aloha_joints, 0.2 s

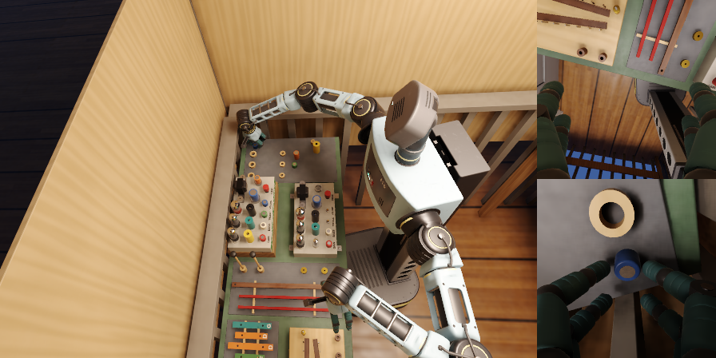R joints 58 58 -77 50 -105 74 -148, 463 -561 851, -13 -17 -98, 80 -60 0, 29, tips 19 -22 131, 19 23 131, -19 22 131, -19 -22 131. L joints 103 85 -88 133 -79 100 -41, 341 299 1119, 0 0 -100, 0 -100 0, 112, tips 19 66 131, 19 -66 131, -19 -66 131, -19 66 131. Torso joints 782. Base. Camera 447 482 2176, 0 -53 -85, -97 19 -12
[1.794, 1.483, -1.536, 2.322, -1.381, 1.744, -0.715, 1.00, 0.019, 0.066, 0.131, 0.019, -0.066, 0.131, -0.019, -0.066, 0.131, -0.019, 0.066, 0.131, 1.004, 1.010, -1.346, 0.881, -1.826, 1.287, -2.587, 0.26, 0.019, -0.022, 0.131, 0.019, 0.023, 0.131, -0.019, 0.022, 0.131, -0.019, -0.022, 0.131, 0.782, 0.000, 0.000, 0.000]

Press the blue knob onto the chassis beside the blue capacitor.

[1.794, 1.484, -1.536, 2.322, -1.381, 1.744, -0.716, 1.00, 0.019, 0.066, 0.131, 0.019, -0.066, 0.131, -0.019, -0.066, 0.131, -0.019, 0.066, 0.131, 1.000, 1.000, -1.346, 0.863, -1.823, 1.281, -2.593, 0.20, 0.019, -0.018, 0.131, 0.019, 0.019, 0.131, -0.019, 0.018, 0.131, -0.019, -0.019, 0.131, 0.782, 0.000, 0.000, 0.000]
